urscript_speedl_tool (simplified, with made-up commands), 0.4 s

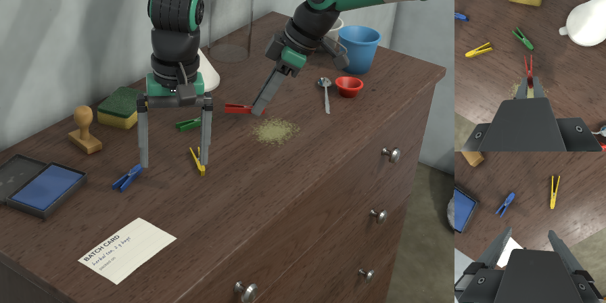R -52 639 945, 0 100 -2, 99 1 15, 80. L 88 665 1160, -41 91 3, 6 0 100, 11. Base. Camera 1490, 3 55 83, 100 -5 0

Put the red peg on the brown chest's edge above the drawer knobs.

right: speedl(in_tool([0.000, 0.000, 0.000, 0.00, 0.00, 0.00]), a=5)
right: rq_move(0)
left: speedl(in_tool([-0.022, -0.227, -0.012, 0.17, 0.00, -0.37]), a=5)
left: rq_move(229)
set_base([0.000, 0.000, 0.000])
